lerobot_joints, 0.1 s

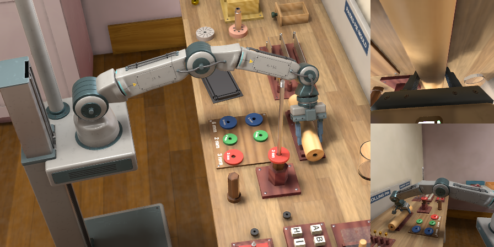R joints 1 71 -15 41 -17 69 95, 753 -193 41, -5 -50 -87, 99 -10 0, 59. Torso joints 573. Base. Camera 189 -1505 1520, 8 71 -70, 98 -19 -8
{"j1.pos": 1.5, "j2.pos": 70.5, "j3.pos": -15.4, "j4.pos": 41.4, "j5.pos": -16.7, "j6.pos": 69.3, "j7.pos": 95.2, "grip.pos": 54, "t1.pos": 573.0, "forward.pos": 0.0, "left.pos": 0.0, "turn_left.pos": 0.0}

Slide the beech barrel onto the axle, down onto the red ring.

{"j1.pos": 1.4, "j2.pos": 70.1, "j3.pos": -15.4, "j4.pos": 41.7, "j5.pos": -16.8, "j6.pos": 69.3, "j7.pos": 95.1, "grip.pos": 44, "t1.pos": 573.1, "forward.pos": 0.0, "left.pos": 0.0, "turn_left.pos": 0.0}
